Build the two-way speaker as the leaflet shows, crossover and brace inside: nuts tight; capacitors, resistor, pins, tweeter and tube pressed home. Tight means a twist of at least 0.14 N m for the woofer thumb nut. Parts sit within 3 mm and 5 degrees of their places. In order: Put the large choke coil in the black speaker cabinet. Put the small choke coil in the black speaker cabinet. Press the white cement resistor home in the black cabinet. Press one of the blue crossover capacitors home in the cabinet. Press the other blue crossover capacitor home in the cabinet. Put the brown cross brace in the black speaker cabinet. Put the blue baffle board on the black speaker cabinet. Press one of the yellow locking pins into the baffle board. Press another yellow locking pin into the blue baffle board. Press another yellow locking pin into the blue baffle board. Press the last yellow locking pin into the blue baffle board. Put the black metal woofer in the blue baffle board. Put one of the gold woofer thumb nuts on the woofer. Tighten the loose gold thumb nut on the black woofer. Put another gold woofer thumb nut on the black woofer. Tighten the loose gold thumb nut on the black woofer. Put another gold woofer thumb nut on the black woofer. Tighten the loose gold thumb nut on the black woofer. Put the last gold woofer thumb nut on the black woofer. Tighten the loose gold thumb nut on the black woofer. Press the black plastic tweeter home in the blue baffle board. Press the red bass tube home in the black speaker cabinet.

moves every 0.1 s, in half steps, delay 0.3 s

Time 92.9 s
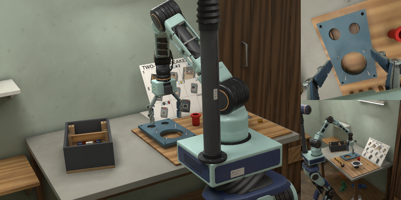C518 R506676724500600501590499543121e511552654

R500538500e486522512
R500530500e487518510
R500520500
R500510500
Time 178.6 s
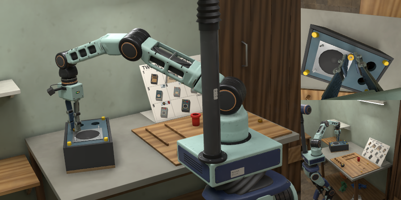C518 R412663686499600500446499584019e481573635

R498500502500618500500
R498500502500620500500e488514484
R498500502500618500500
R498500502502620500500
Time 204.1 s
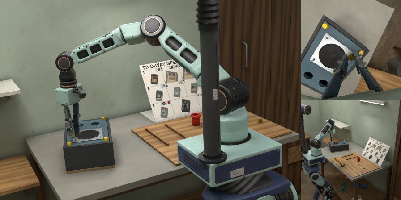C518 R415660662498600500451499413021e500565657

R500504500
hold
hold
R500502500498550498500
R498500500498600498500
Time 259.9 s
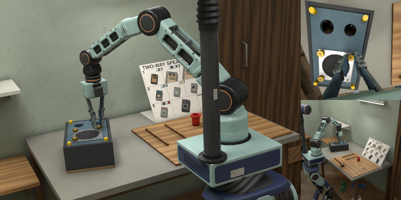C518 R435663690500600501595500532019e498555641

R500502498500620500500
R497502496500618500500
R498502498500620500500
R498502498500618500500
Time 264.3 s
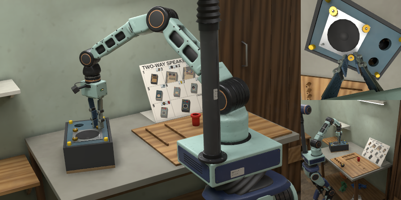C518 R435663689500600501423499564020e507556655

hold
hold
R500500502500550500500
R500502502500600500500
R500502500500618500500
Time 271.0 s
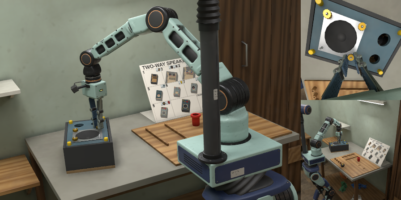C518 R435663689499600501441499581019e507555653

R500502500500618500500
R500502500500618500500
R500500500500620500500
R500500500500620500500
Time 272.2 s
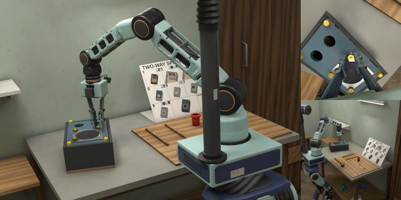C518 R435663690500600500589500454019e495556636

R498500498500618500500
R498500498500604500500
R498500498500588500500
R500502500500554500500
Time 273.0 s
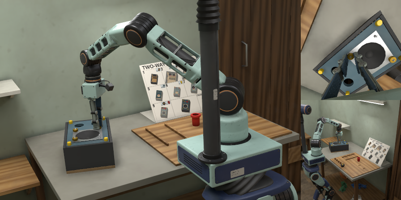C518 R435663690499600500469500405021e489559628

R502500498500500498506
hold
hold
hold
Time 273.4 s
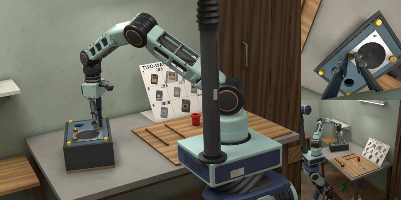C518 R435663690500600500468500405026e489559628

hold
R502486502
R508472501
R533464502500494502500
R561466502500486500503
R591480502500482500500
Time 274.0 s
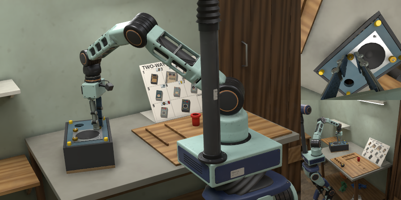C518 R435662690500600500468500405027e489559627

R613498502500478500500
R622512503498476500500
R622518503498476498500
R622522503500474498500
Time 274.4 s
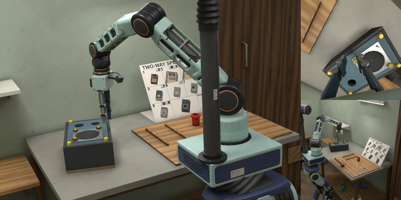C518 R451656690499600501479501402030e501546625

R622524503500474498504
R622524503500476498500
R622526503500476498505
R620524504500476498500
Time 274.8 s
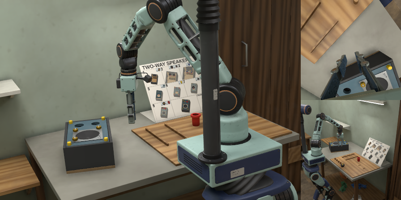C518 R474659691499600500495500400030e511540627

R620524504500476498500
R619524502500476498500
R621524501500476498503
R620524504500476498500
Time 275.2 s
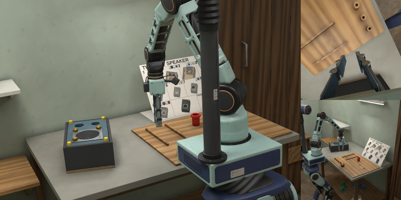C518 R504665691499600500516500401035e525534631

R618526504500476498500
R618530504502476500500
R612532505502476500500
R595534503500480498500
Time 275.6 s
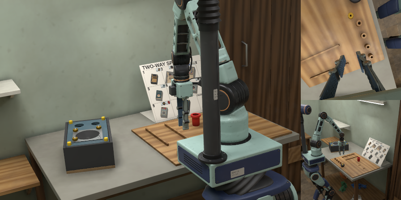C518 R527670691500600500532500405038e532533635

R575536504500484498503
R547532502502490498500
R524524501502496498500
R508514499
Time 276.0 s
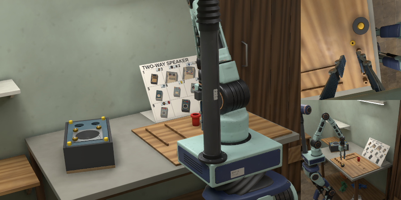C518 R551677692500600500547500412038e540534643

hold
hold
hold
R500514502
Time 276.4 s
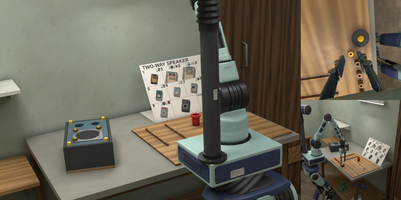C518 R558682692500600500551500414041e542536649

R500528502
R500532500
R500528498
R500516498
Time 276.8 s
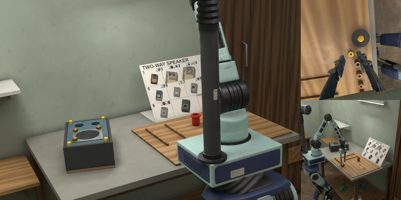C518 R558683692501600500551500414041e542537650

hold
hold
R500500500500500500467
hold
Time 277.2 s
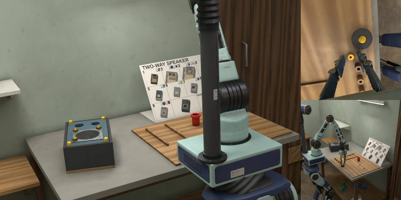C518 R558689692501600500551500414041e543540655

hold
hold
hold
hold
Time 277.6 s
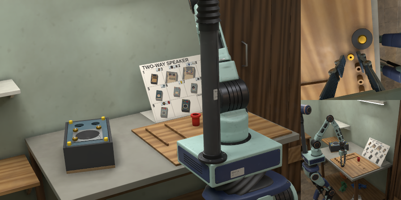C518 R558689692501600500551500414029e543540655

hold
hold
R500486502
R500470500500498500500
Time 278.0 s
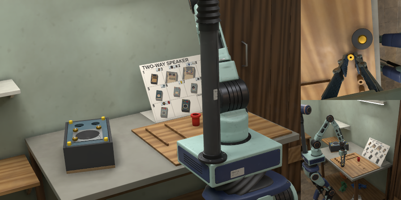C518 R558689692501600500551500414021e543540655

R496450499500494500500
R489436495500486500500
R471436492498464500500
R452444488498440500500
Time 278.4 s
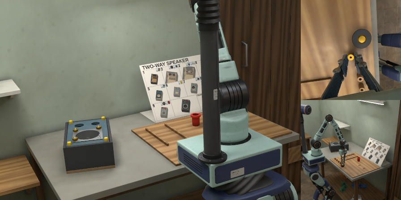C518 R558685692501600500552500415021e542538653

R438458486500424498500
R435472485500422500500
R437480484498422500500
R438484486498420500500
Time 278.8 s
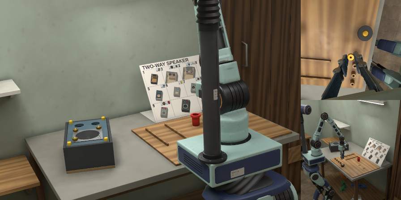C518 R550671690501600500577500437021e543531639

R436486487500420500500
R435488485500422502500
R435488485498420502500
R435488485498420500500
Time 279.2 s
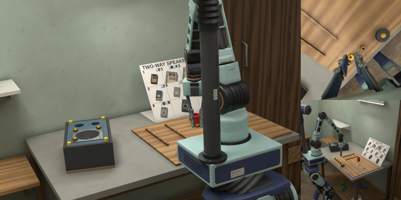C518 R536667687501600500600499492021e544529632

R436488487500422500500
R436486487500420502500
R435486485500418502500
R437488484498422500500
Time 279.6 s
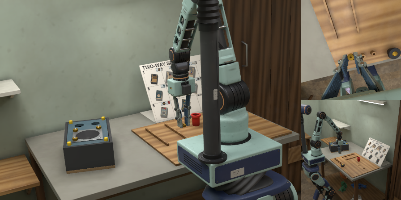C518 R521665684501600500587499549021e543528630

R436488487500422500500
R436488487500420500500
R438488486500420500500
R438488486498422502500
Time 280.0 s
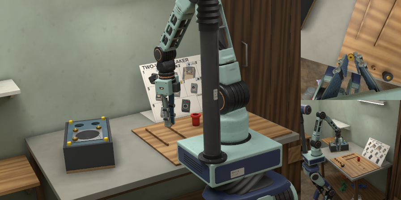C518 R507662681501600501543499590021e541529629

R435488485498420502500
R436488487500420500500
R436488487500422500500
R435488485500422502500
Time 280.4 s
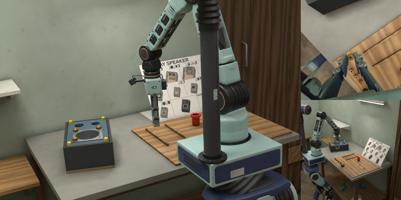C518 R491659678500600501476499597021e538530630

R437488484500420502500
R436488487500420502500e477508511
R436488487500420500500
R435488485500422500500
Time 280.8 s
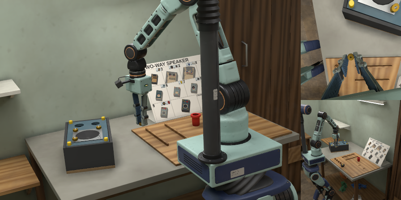C518 R479656675500600501431499572021e535531632

R435488485498420502500
R436488487498420502500
R436488487500420502500
R436490487500420500500
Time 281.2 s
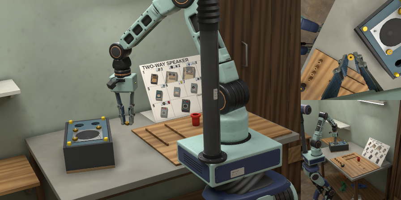C518 R465654672500600501402499520021e530533635

R436494487500420500500
R436498487500420502500
R442504486500430502500
R452510488500440502500
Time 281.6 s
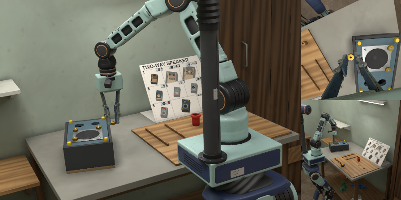C518 R451651669499600500408499460021e524537641

R467518492500460502500
R483518496498478502500
R494510499
R500504500500498500500
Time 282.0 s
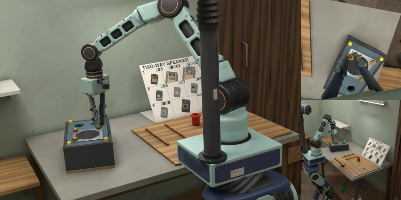C518 R439653666499600500439499421021e518544647

hold
hold
R502510500
R502522500
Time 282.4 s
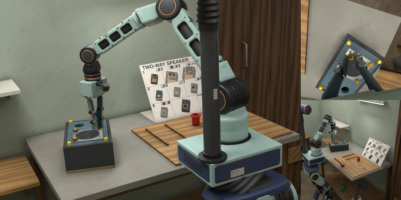C518 R438655666498600499444498417021e516546649

R500528500
R500526500
R500522500
R500520500500500500500
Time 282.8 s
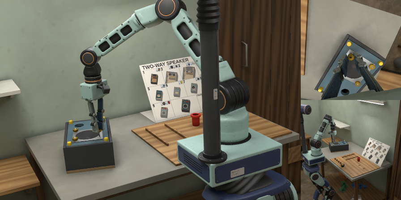C518 R438658666498600499444499417021e515546649

hold
R498502500
hold
hold
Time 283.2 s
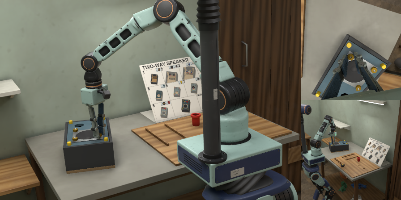C518 R438662666499600499444499417021e514548650

R500500500500550500500
R500500500500600500500
R500500498502620500500e484488460
R500500498502620500500
R498500498500618500500
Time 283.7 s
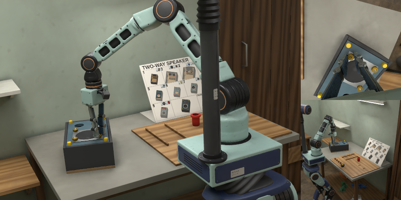C518 R438662666499600499433499426021e513548649

R498500498500618500500
R498500498500618500500
R498500498500618500500
R496498499500618500500e481498466
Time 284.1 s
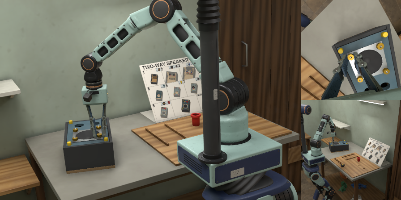C518 R438662666499600500400499507021e510546642

R496498501500618500500
R496498501500620500500
R496498501500620500500
R496498501500618502500
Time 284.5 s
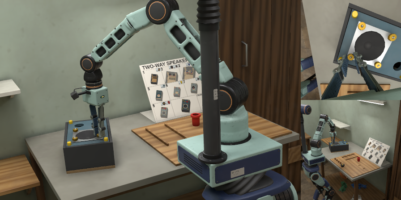C518 R439663666499600501442499581021e507545635

R496498501500620502500
R496498503500618502500e483504468
R496498503500620502500
R496498503500618500500
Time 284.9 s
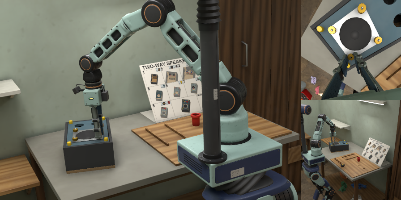C518 R439663666500600501528499596021e504545629

R498498502500618500500
R498498502502620502500
R498498502502620500500
R498498502500618500500
